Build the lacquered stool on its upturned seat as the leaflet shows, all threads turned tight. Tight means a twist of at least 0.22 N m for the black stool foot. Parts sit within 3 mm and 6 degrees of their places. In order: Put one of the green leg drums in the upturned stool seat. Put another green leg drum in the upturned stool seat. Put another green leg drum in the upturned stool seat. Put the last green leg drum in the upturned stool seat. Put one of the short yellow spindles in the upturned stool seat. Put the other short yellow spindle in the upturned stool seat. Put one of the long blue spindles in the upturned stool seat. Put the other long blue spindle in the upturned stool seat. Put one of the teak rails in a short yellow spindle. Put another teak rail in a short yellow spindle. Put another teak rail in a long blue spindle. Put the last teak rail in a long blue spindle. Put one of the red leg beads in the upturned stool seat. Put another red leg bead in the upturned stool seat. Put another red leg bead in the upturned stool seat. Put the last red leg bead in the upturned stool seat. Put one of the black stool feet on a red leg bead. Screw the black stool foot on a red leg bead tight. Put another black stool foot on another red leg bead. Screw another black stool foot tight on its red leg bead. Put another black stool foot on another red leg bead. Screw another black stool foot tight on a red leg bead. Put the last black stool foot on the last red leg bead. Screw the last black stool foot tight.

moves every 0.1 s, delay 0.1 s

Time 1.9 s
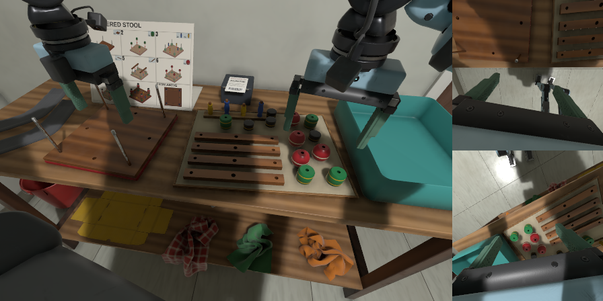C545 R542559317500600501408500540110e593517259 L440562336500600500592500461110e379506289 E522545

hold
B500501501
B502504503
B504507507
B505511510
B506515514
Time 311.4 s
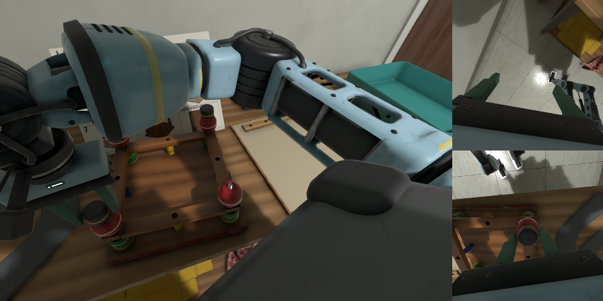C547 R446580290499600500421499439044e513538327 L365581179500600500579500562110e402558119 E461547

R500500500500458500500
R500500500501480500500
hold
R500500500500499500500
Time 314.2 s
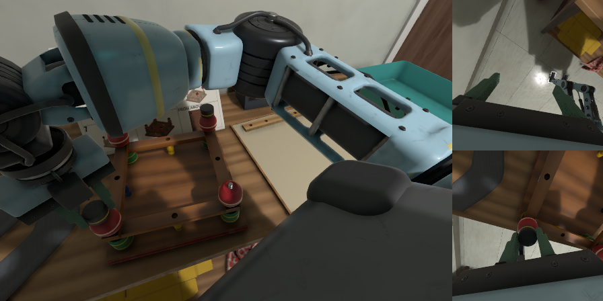C547 R446580289499600500575500567034e514531327 L365581179500600500579500562110e402557119 E461547

R500499500499556500500
R500499500500556500500
R500499500500544500500
R500500500500522500500
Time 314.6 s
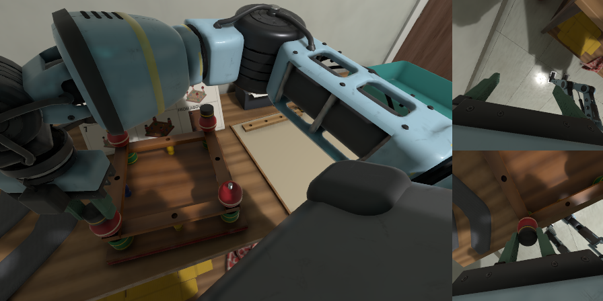C547 R446580289499600500600501491036e514529327 L365581179500600500579500562110e402558119 E461547

R500500500500506500500
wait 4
R500501500
hold
hold
R500501500500500500516
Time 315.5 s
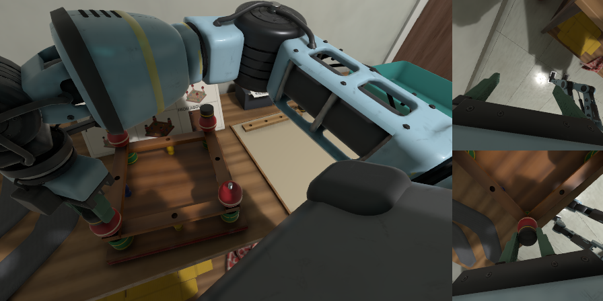C547 R446580289499600500596501472035e514529327 L365581179500600500579500562110e402558119 E461547

hold
hold
hold
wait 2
R501488500
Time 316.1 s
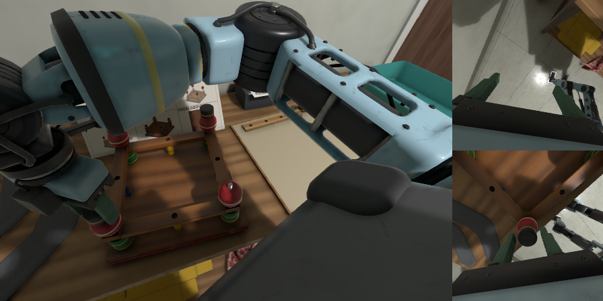C547 R446581289499600500596501472051e514529327 L365581179500600500579500562110e402558119 E461547

R504477503
R514475514500496500500
R526482526500492500500e531491515
R534493533500488500500e539498519
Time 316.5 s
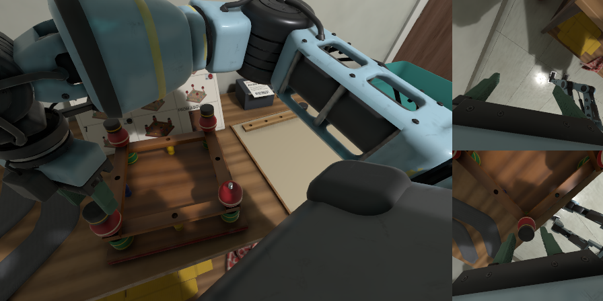C547 R451572293499600500597501476051e522524330 L365581179500600500579500562110e403558120 E461547

R536504534500486500500e542505519
R535508534500484500500
R534509532500483499500
R533508531500482499500
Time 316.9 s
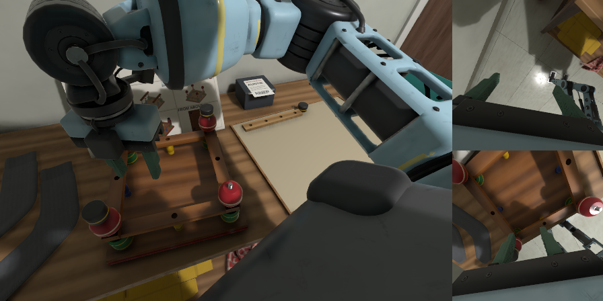C547 R464573306499600500600501494051e536526336 L365581179500600500579500562110e402557119 E461547

R533509532500482500500
R533508533500482500500
R533508532501481499500
R532508531501481500500
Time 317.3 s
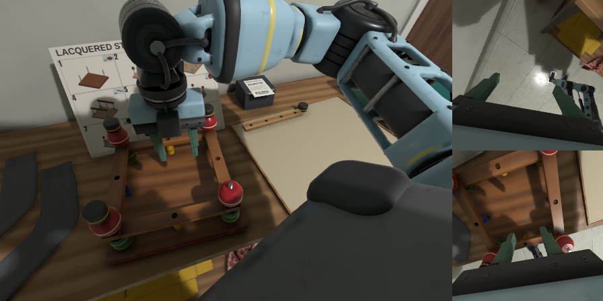C547 R481577322499600500597501525051e558532340 L365581179500600500579500562110e402557119 E461547

R532508531500482500500
R533508532500482500500e537506497
R533508532500482500500e537503495
R533509531500482500500
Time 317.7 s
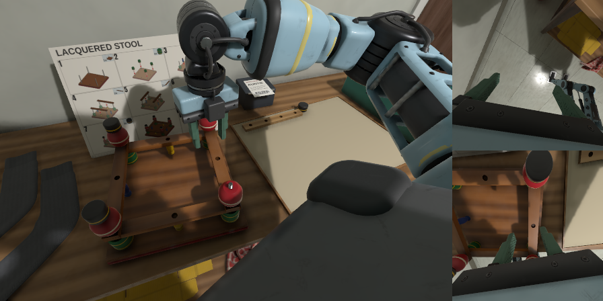C547 R495580335499600500586501551051e574536339 L365581179500600500579500562110e402557119 E461547

R533509532501481499500
R533508532501481499500
R533508531500482500500
R533508532500482500500
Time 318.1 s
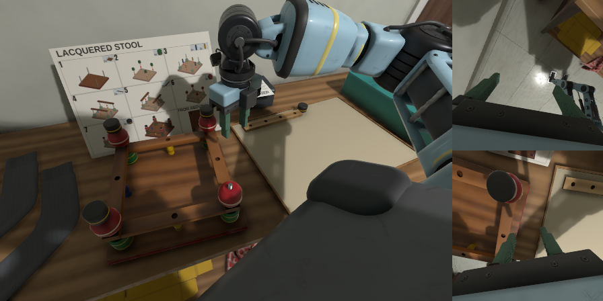C547 R508584347499600500571500570051e584538336 L365581179500600500579500562110e402558119 E461547

R533508532501481500500
R532508531501481500500
R533508532500482500500
R533508532500482500500
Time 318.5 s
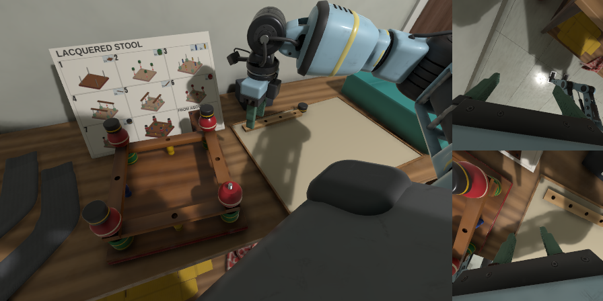C547 R524588363499600501546500589051e596541331 L365581179500600500579500562110e402558119 E461547

R533509532500481500500
R533508532501481500500
R533508532501482500500
R533508531500482500500e506498497
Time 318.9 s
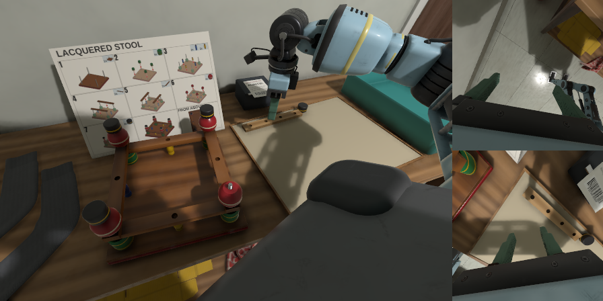C547 R539592376499600500521500598051e601542329 L365581179500600500579500562110e402558119 E461547

R532508531500481499500
R532508532501481500500
R533509532501482500500
R534509532500483500500
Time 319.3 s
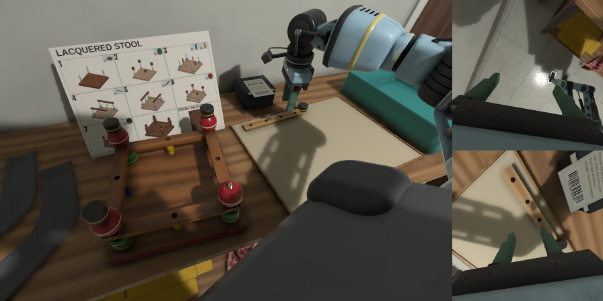C547 R553595390499600500493500600051e601542329 L365581179500600500579500562110e402557119 E461547

R533508533500485500500
R530508530501488500500
R526507526501491499500
R519505519501493499500
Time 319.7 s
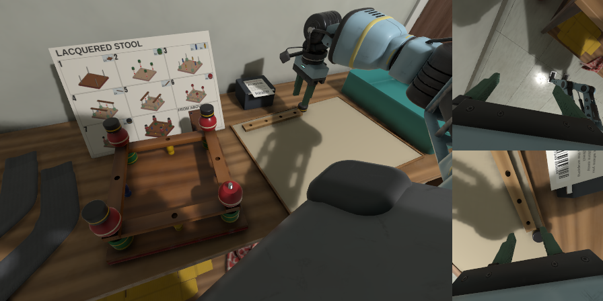C547 R566598402499600500475500597051e598543330 L365581179500600500579500562110e402557119 E461547

R513503513501495500500
R507502507
hold
hold
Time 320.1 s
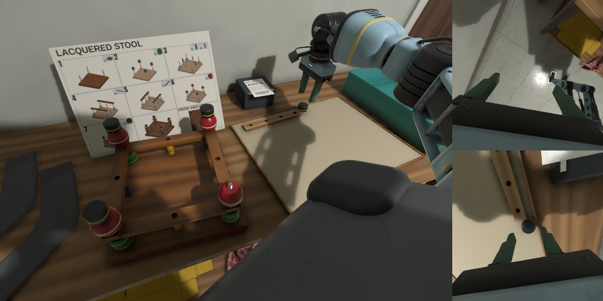C547 R573600408499600501467499595051e593544332 L365581179500600500579500562110e402557119 E461547

hold
hold
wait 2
R500499501
hold
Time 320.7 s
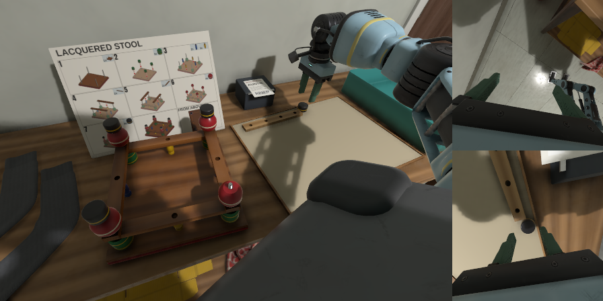C547 R573600408499600501468499595051e593544333 L365581179500600500579500562110e402557119 E461547

hold
hold
R500511500
R500521501
R500525501
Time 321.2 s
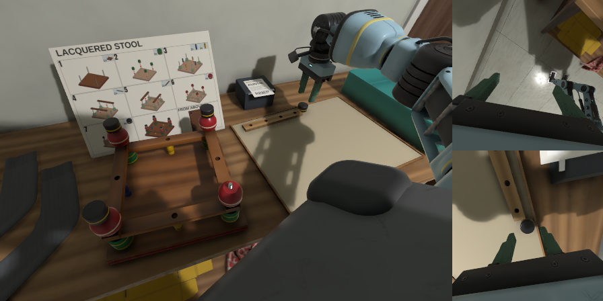C547 R573601408499600501468499595051e593544333 L365581179500600500579500562110e402557120 E461547

R500524500
R500519500
R500513500
R500506500
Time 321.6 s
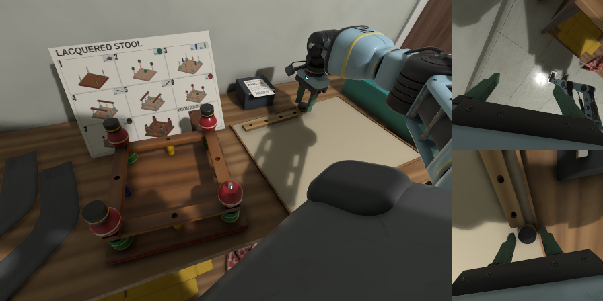C547 R573611408499600501468499595051e592548333 L365581179500600500579500562110e402557119 E461547

hold
R500500500
R500500500500500500460
R500500500500500500460
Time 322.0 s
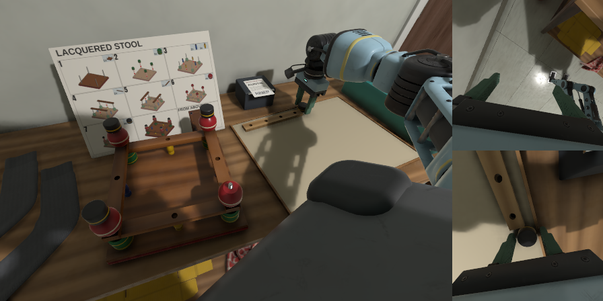C547 R573613408499600501468499595049e592549333 L365581179500600500579500562110e402557120 E461547

R500500500500500500460
R500500500500500500490
R500500500500500500490
R500500500500500500490
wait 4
R499489499
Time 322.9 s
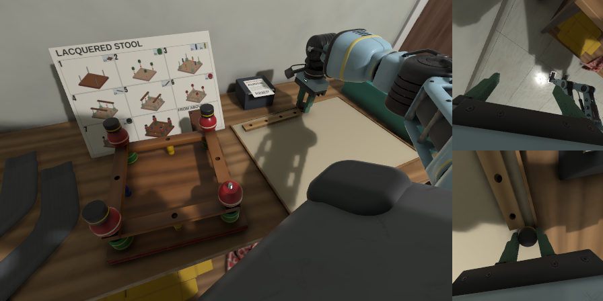C547 R573613408499600501468499595034e592549333 L365581179500600500579500562110e402557119 E461547

R498477497
R492468487500497500500
R485467476499493500500e522486489
R479473467499489500500e524488487
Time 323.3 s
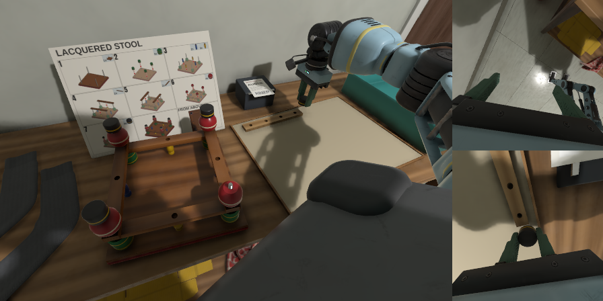C547 R570602404499600501465498594034e595546332 L365581179500600500579500562110e402557119 E461547

R475482461499487500500
R474488459500484500500
R474489460499482500500
R475490460499482500500
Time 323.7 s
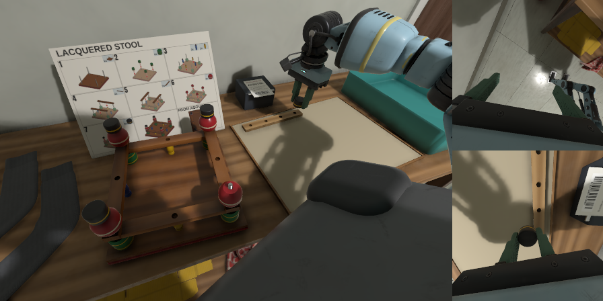C547 R559595388499600502446498584034e605542326 L365581179500600500579500562110e402558119 E461547

R474490460499482500500
R474490460499482500500
R474490460499481500500
R474490460499481500500
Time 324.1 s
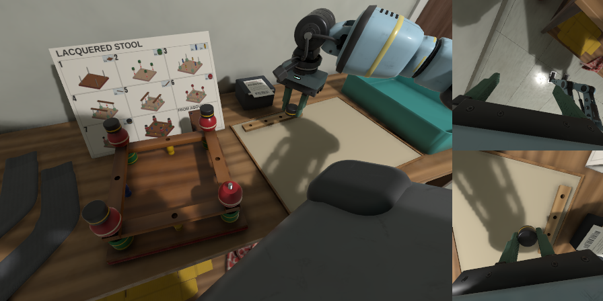C547 R547590369500600501423499563034e609542323 L365581179500600500579500562110e402558120 E461547

R474490460499482500500
R474489460499482500500
R474490460499482501500e494495505
R474490460500482501500e491493507
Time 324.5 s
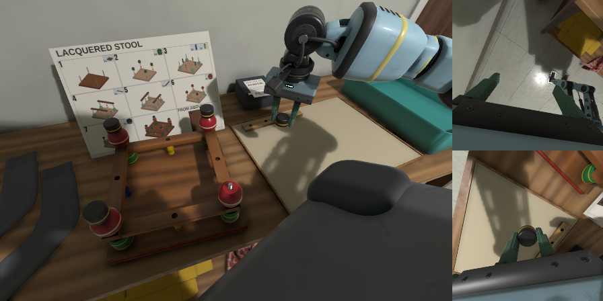C547 R536586354499600501410499543034e608541324 L365581179500600500579500562110e402558119 E461547

R474489460500482500500
R474489460499481500500
R474489461499481500500
R475490461499482500500
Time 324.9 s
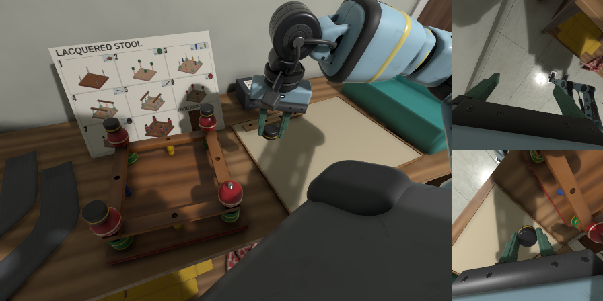C547 R524580335499600501401499513034e600538329 L365581179500600500579500562110e402557120 E461547

R475490461500483500500
R474490461500482500500
R475490462499483500500e466489513
R477490465499487500500e467488511
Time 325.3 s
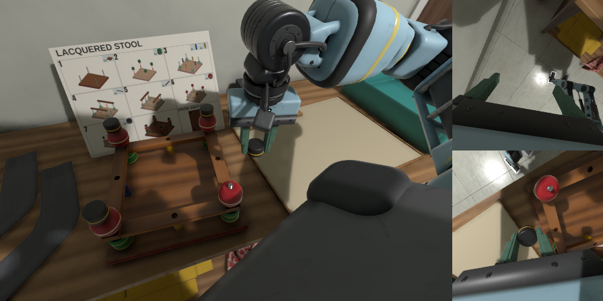C547 R514576320499600501401499490034e591536333 L365581179500600500579500562110e402557120 E461547

R481492470500491500500e470489508 Le501499498
R486495477500494500500
R490495484499496500500
R494497492
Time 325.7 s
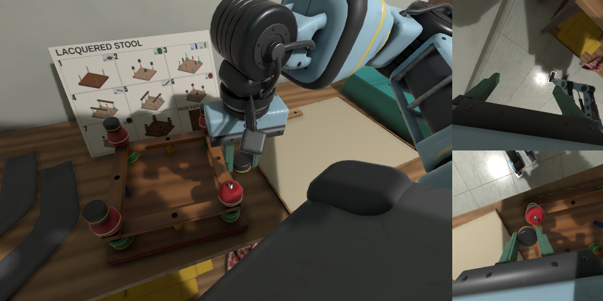C547 R506573308499600501403500477034e578532337 L365581179500600500579500562110e403557119 E461547

hold
R500500500
hold
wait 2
R495502495
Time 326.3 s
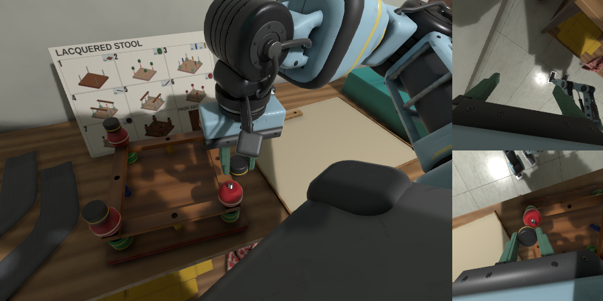C547 R505573307499600500403499477034e576531338 L365581179500600500579500562110e403557119 E461547

R491504490
R492508490
R495510494
R498510497
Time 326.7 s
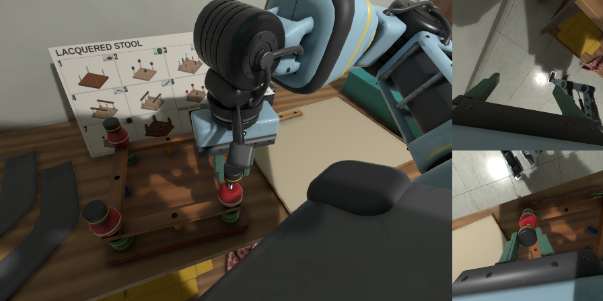C547 R503574304499600500403499477034e571531339 L365581179500600500579500562110e403557119 E461547

R500509499500500501500
R500509500
R500508500
hold
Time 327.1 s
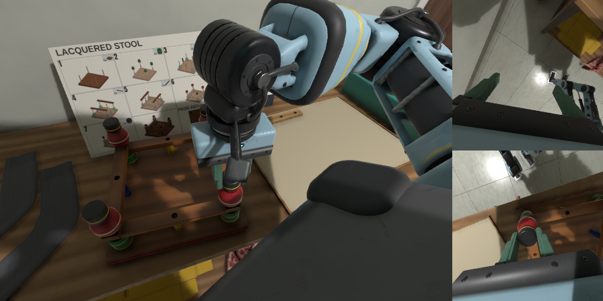C547 R502579303499600500403499477034e571534339 L365581179500600500579500562110e402557119 E461547

hold
R500502500500508500500
R500502500500518500500
R500502500500531500500e502496500
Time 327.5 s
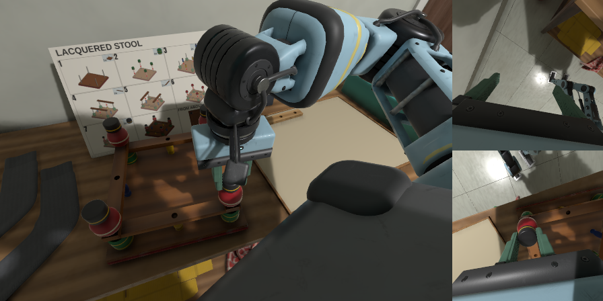C547 R502579303499600500401499485034e571534339 L365581179500600500579500562110e402557119 E461547

R500502500500543500500
R500502500499551500500
R500502500499555500500e501495498
R500502500499557500500
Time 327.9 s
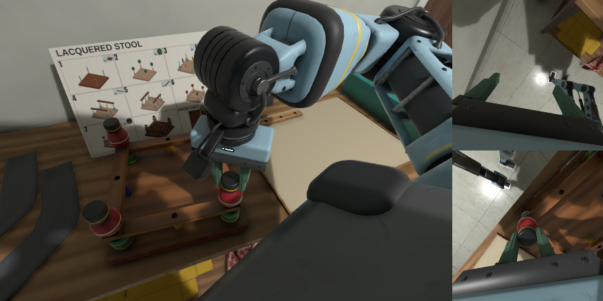C547 R502580303499600500412499547034e571532339 L365581179500600500579500562110e403557119 E461547

R500502500500556500500
R499502500499556499500e501495500
R499502500499557500500 Le499503502
R499502500500556500500
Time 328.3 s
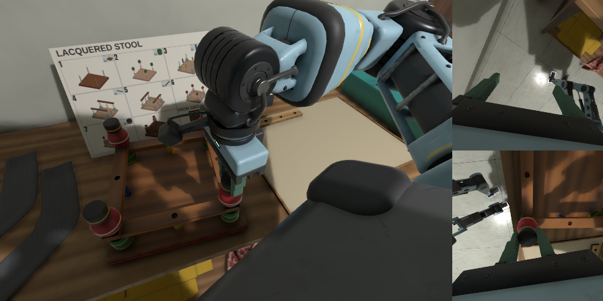C547 R502580303499600500476500597034e571530338 L365581179500600500579500562110e402557119 E461547

R499502501499556500500
R499502501499556500500e502495499
R499502501499557500500
R499502501499556500500
